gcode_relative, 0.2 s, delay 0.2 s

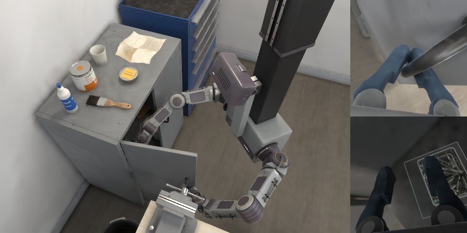R 663 -228 68, 80 14 -58, 17 -99 0, 34. L 419 71 73, 17 -79 -59, -98 -21 0, 0. Camera 611 547 1464, -19 -54 -82, -92 39 -4

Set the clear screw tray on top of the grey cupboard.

T1 G91 G1 X0.7 Y0.4 Z-10.8
T2 G91 G1 X0.0 Y0.0 Z0.0 A0.0 B0.0 C0.0 S0.3
